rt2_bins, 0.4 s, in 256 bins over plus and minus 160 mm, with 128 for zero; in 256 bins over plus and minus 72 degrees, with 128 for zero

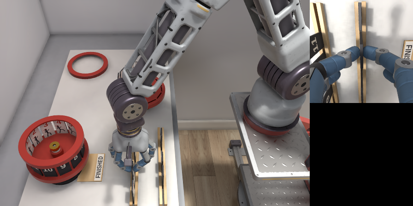R 727 177 113, 0 0 -100, 100 -1 0, 1, tips 18 -8 146, 18 9 146, -18 41 147, -18 -41 146. Base. Camera 677 619 807, -2 -70 -72, -100 3 0

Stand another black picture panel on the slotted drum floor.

0 122 109 194 128 128 110 255 128 129 128 128 127 128 128 128 128 128 128 128 128 128 128
